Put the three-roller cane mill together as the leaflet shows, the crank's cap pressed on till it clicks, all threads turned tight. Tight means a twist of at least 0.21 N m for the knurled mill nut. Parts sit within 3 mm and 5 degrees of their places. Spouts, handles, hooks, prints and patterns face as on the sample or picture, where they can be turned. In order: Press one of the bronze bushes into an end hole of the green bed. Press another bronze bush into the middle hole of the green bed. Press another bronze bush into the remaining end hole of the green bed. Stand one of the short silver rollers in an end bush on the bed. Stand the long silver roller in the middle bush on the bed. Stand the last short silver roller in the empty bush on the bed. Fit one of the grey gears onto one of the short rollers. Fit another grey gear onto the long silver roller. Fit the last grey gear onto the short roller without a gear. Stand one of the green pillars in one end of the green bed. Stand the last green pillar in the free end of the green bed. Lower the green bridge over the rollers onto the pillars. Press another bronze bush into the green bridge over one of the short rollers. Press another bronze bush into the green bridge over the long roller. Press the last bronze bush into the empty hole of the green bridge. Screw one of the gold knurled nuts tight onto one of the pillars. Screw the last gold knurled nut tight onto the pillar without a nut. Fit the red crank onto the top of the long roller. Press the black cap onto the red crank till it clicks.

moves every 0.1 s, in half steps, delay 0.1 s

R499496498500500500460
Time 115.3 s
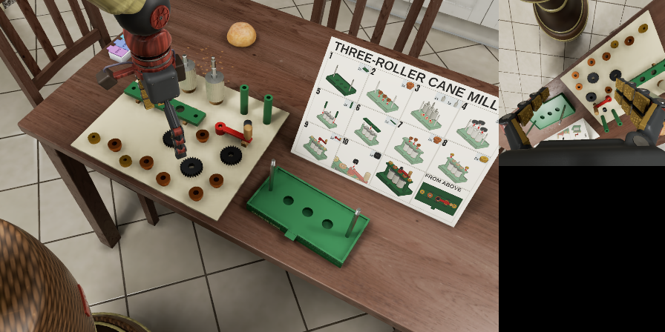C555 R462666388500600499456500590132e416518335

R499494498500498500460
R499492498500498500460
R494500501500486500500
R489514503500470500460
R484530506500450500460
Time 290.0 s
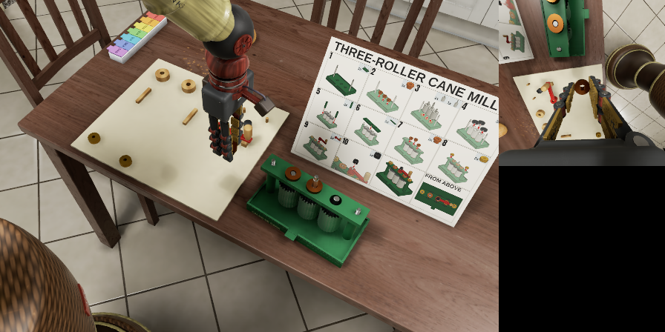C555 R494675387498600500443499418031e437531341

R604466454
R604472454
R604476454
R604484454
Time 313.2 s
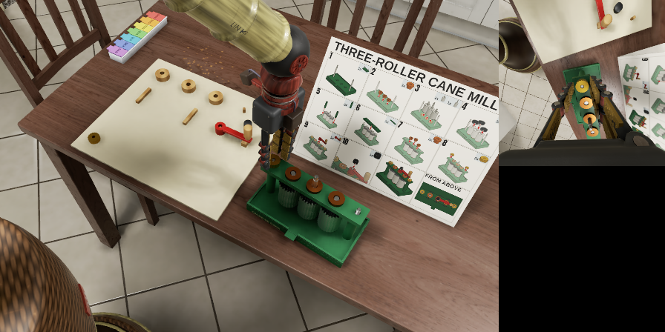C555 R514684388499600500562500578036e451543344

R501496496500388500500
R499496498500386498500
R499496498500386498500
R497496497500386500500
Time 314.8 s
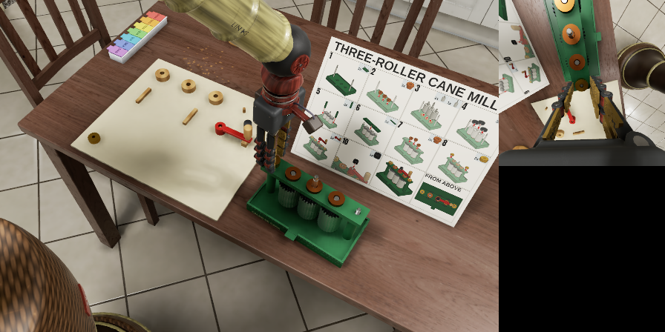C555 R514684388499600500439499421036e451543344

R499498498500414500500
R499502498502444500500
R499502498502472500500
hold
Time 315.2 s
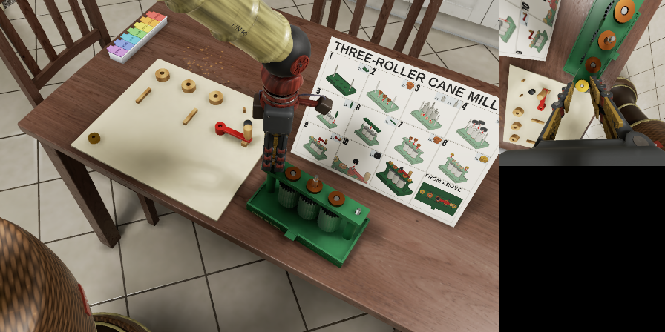C555 R514685388499600500495500400036e451544344

hold
hold
hold
hold
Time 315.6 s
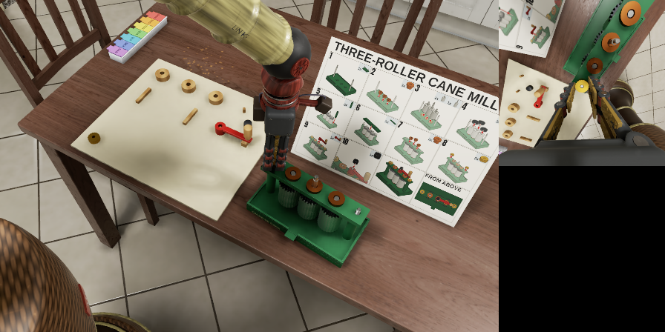C555 R514685388499600500499500400028e451544344

R499496498500516498500
R499496498500536500500
R499496498500568500500
R499496498500596500500
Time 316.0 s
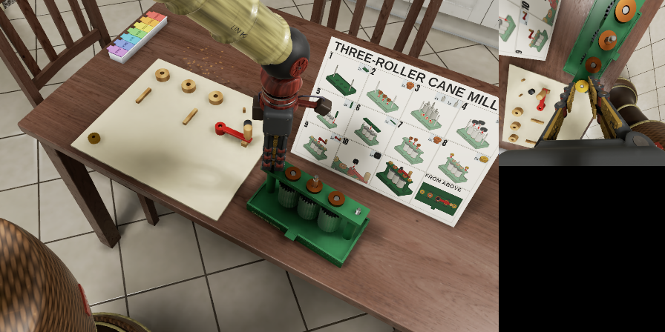C555 R514685388499600500488500401028e451544344

R499496498500610500500
R499496498500614502500
R499496498500614502500
R499496498500614502500
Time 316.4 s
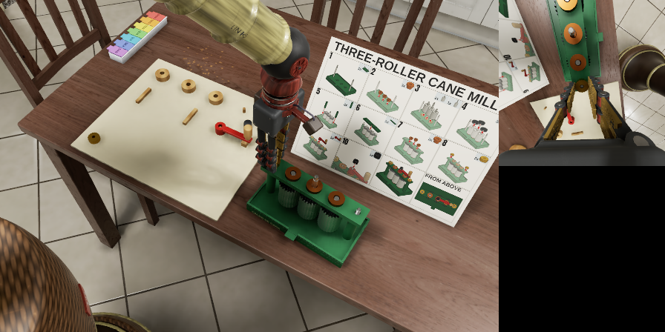C555 R514685388500600500434500425028e451544344

R499496498500612502500
R497496497500614502500
R497496497500614502500
R497496497500614502500
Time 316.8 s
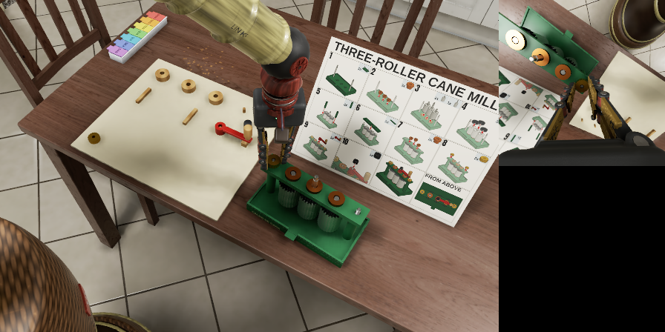C555 R514685388500600500400500504028e451544344

R497496497501614502500
R497496497501614502500
R497496497501614502500
R497496497501614502500
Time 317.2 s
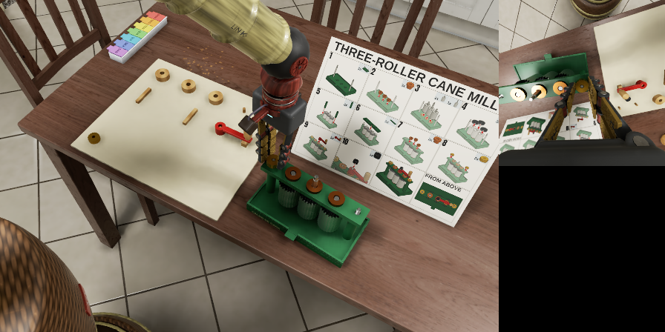C555 R515685388500600500433500574028e450544344

R495496497501614502500
R494496499501614502500
R494494499501614502500
R496494499501614502500
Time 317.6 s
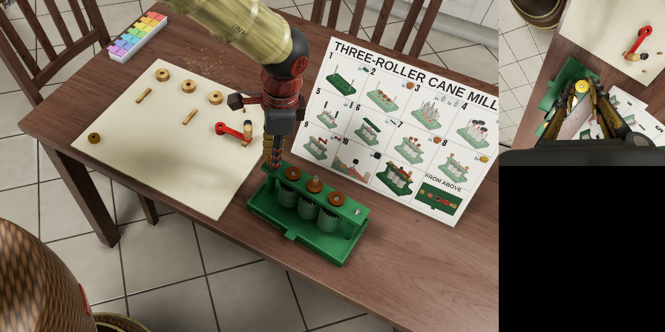C555 R515685387500600499495501600028e451544344

R496494499502614500500
R496494499502614500500
R496494499502614500500
R496494499502614500500
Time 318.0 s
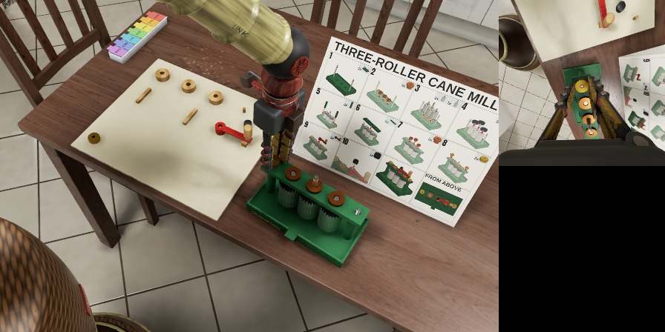C555 R515685387500600499575501566028e451544344

R496494499502614500500
R498494500502612500500
R498494500502612500500
R498494500502610500510
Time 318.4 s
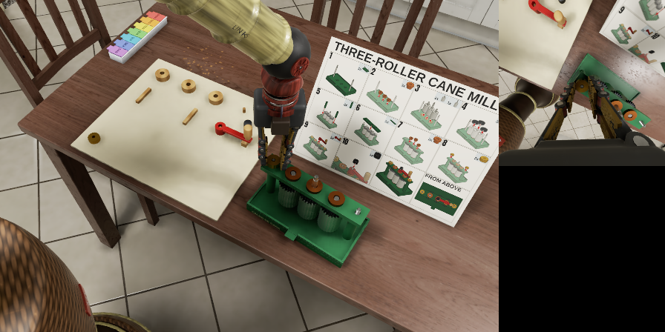C555 R514685387499600499600501494028e451544344

R498494500502588500508
R498494500500558500500
R498496500500528500500
hold
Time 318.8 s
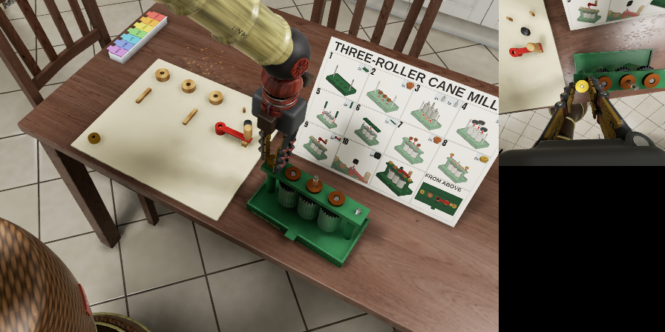C555 R514686387499600500578500438028e451544344

hold
hold
R500496498
hold
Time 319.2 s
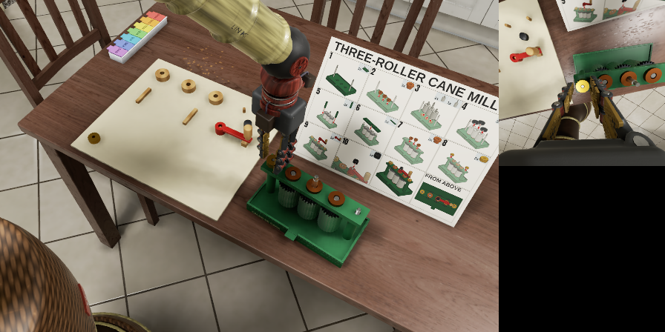C555 R514685388499600500576500435036e451544344

hold
hold
R499492498500484498500
R499490496500464498500
R499490498500432500500
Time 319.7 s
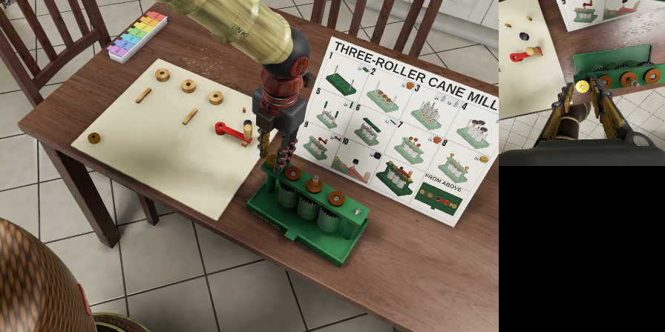C555 R514685388499600500578500437036e451544344

R499494498500406500500
R500496498502390500500
R499498496502386500500
R499496496500386500500
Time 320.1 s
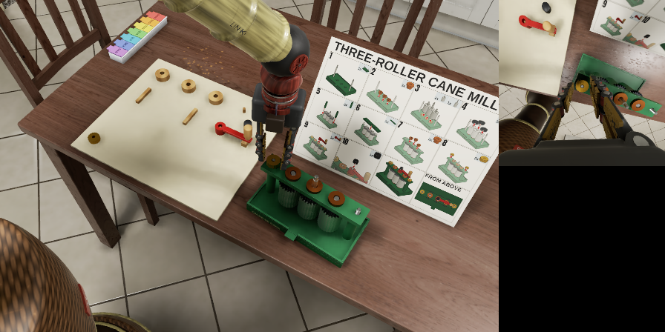C555 R514684388500600500600500491036e450543344

R499496498500386500500
R499496498500386500500
R499498498500386500500
R499496498500388498500
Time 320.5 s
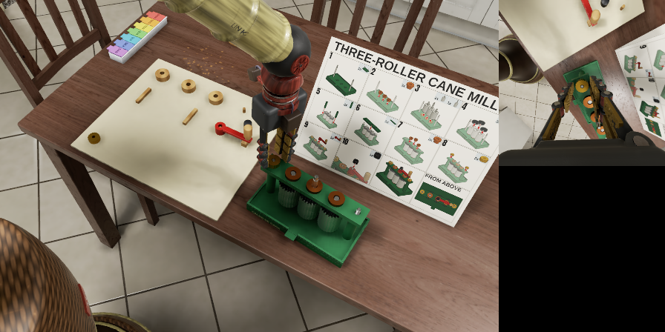C555 R514684388499600500576501565036e450543344

R499496498502388499500
R499496498500386500500
R501496496500386500500
R500496498500386500500
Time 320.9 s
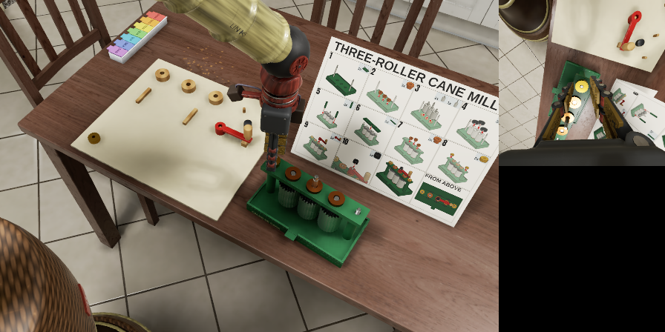C555 R514684388499600500518500598036e450543344

R499496498500386500500
R499496498500386498500
R499496498502388499500
R499498498500388500500
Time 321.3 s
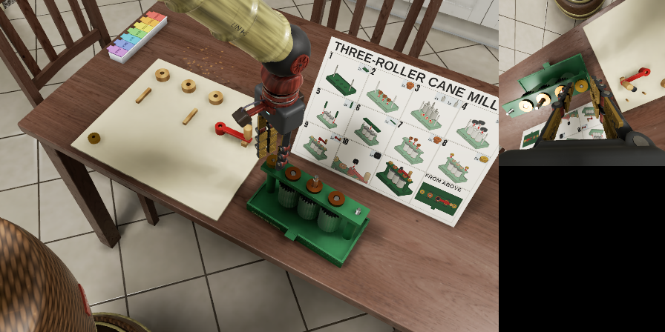C555 R514684388499600500435500576036e450543344

R499498498500386500500
R500496498500386500500
R499496498500386500500
R499496496500386498500
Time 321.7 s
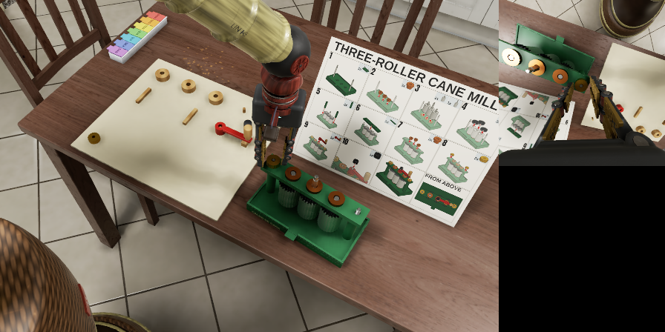C555 R514684388499600500400499507036e450543344

R499498498502386499500
R499496498502388500500
R499496498500388500500
R500496498500386498500
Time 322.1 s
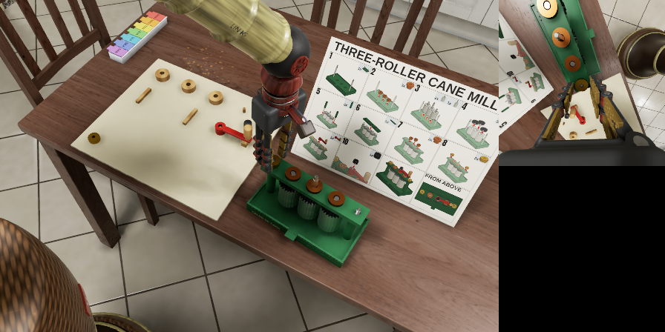C555 R514684388499600500424500434036e450543344

R499498498500390498482
R499500498500414500500
R499502498500442500500
R500502498500472500500
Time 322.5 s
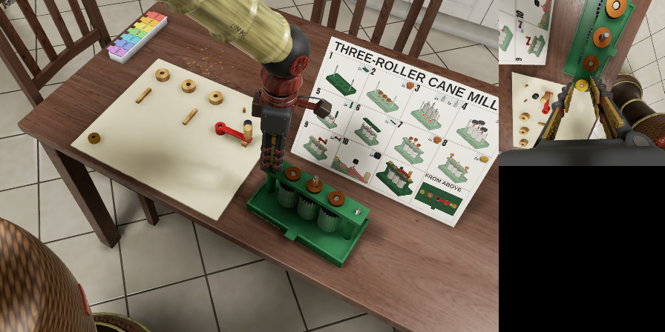C555 R514685388499600500487500401036e450544344

hold
R499498498
hold
hold
